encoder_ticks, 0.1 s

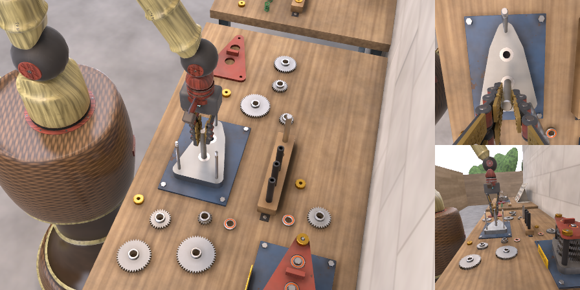R joints 14 -3 34 120 0 28 -84, 400 -92 964, 1 0 -100, 94 -34 1, 14. Torso joints 260. Camera 385 -898 2018, 4 59 -80, 100 -6 0
2209,2013,2439,3411,2048,2371,1088,14,260

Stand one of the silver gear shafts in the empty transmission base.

2211,2012,2437,3411,2053,2375,1083,34,260
